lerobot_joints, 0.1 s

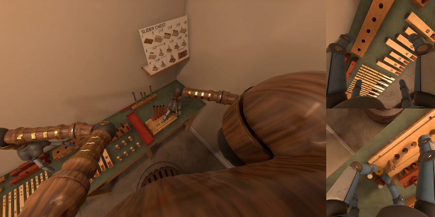R joints 74 62 -113 108 59 -78 22, 535 -337 855, -2 6 -100, 94 35 0, 23, tips 0 -24 178, 131 0 169, 2 19 175, -132 0 169. L joints -22 50 84 107 -53 -105 12, 536 541 980, 0 0 -100, 0 -100 0, 195, tips 0 110 179, 110 0 179, 0 -110 179, -110 0 179. Torso joints 483. Base. Head -25 56. Camera 101 -31 1715, 50 -24 -83, -42 -91 0
{"right_j1.pos": 74.4, "right_j2.pos": 62.3, "right_j3.pos": -113.3, "right_j4.pos": 108.5, "right_j5.pos": 59.4, "right_j6.pos": -77.7, "right_j7.pos": 22.3, "right_grip.pos": 12, "right_thumb_x.pos": 0.0, "right_thumb_y.pos": -24.0, "right_thumb_z.pos": 178.2, "right_index_x.pos": 131.0, "right_index_y.pos": -0.1, "right_index_z.pos": 169.0, "right_middle_x.pos": 2.2, "right_middle_y.pos": 19.0, "right_middle_z.pos": 175.5, "right_ring_x.pos": -132.4, "right_ring_y.pos": -0.1, "right_ring_z.pos": 168.6, "left_j1.pos": -21.5, "left_j2.pos": 50.4, "left_j3.pos": 84.0, "left_j4.pos": 107.2, "left_j5.pos": -52.5, "left_j6.pos": -105.4, "left_j7.pos": 11.7, "left_grip.pos": 100, "left_thumb_x.pos": 0.0, "left_thumb_y.pos": 109.7, "left_thumb_z.pos": 178.8, "left_index_x.pos": 109.8, "left_index_y.pos": 0.0, "left_index_z.pos": 178.8, "left_middle_x.pos": 0.0, "left_middle_y.pos": -109.8, "left_middle_z.pos": 178.8, "left_ring_x.pos": -109.8, "left_ring_y.pos": 0.0, "left_ring_z.pos": 178.8, "t1.pos": 483.4, "forward.pos": 0.0, "left.pos": 0.0, "turn_left.pos": 0.0, "pan.pos": -25.1, "tilt.pos": 56.2}

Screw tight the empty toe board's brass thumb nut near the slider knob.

{"right_j1.pos": 73.5, "right_j2.pos": 64.0, "right_j3.pos": -114.1, "right_j4.pos": 108.2, "right_j5.pos": 60.9, "right_j6.pos": -76.7, "right_j7.pos": 14.9, "right_grip.pos": 16, "right_thumb_x.pos": 0.0, "right_thumb_y.pos": -26.3, "right_thumb_z.pos": 178.3, "right_index_x.pos": 144.0, "right_index_y.pos": -0.1, "right_index_z.pos": 159.0, "right_middle_x.pos": 0.2, "right_middle_y.pos": 25.9, "right_middle_z.pos": 178.5, "right_ring_x.pos": -142.4, "right_ring_y.pos": -0.1, "right_ring_z.pos": 160.6, "left_j1.pos": -21.5, "left_j2.pos": 50.4, "left_j3.pos": 84.0, "left_j4.pos": 107.3, "left_j5.pos": -52.5, "left_j6.pos": -105.4, "left_j7.pos": 11.6, "left_grip.pos": 100, "left_thumb_x.pos": 0.0, "left_thumb_y.pos": 109.7, "left_thumb_z.pos": 178.8, "left_index_x.pos": 109.8, "left_index_y.pos": 0.0, "left_index_z.pos": 178.8, "left_middle_x.pos": 0.0, "left_middle_y.pos": -109.8, "left_middle_z.pos": 178.8, "left_ring_x.pos": -109.8, "left_ring_y.pos": 0.0, "left_ring_z.pos": 178.8, "t1.pos": 483.2, "forward.pos": 0.0, "left.pos": 0.0, "turn_left.pos": 0.0, "pan.pos": -25.0, "tilt.pos": 56.2}
